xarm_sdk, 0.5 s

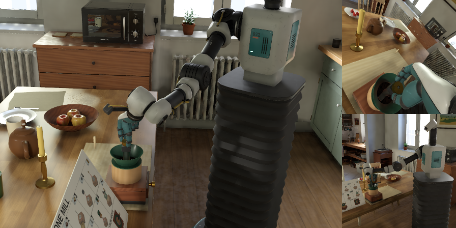R 567 -282 239, 1 0 -100, -57 -82 -1, 31, tips 13 23 124, 23 69 125, 6 69 125, -10 43 56, -22 41 51. Base. Camera 1534 464 902, -79 -46 -41, -52 85 4
arm.set_servo_cartesian([567.0, -282.4, 238.5, -179.7, -0.5, -34.7])
arm.set_gripper_position(273)
arm.move_thumb(13.3, 23.3, 124.2)
arm.move_index(23.4, 69.0, 125.0)
arm.move_middle(5.9, 69.3, 125.4)
arm.move_ring(-9.8, 42.6, 55.8)
arm.move_little(-22.0, 41.4, 51.1)
base.move(0.0, 0.0, 0.0)

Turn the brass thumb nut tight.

arm.set_servo_cartesian([565.9, -281.2, 237.7, -180.0, -0.4, 12.1])
arm.set_gripper_position(364)
arm.move_thumb(14.3, 18.3, 124.2)
arm.move_index(23.5, 73.4, 125.0)
arm.move_middle(6.4, 75.6, 125.3)
arm.move_ring(-9.8, 40.8, 61.6)
arm.move_little(-20.9, 39.1, 56.3)
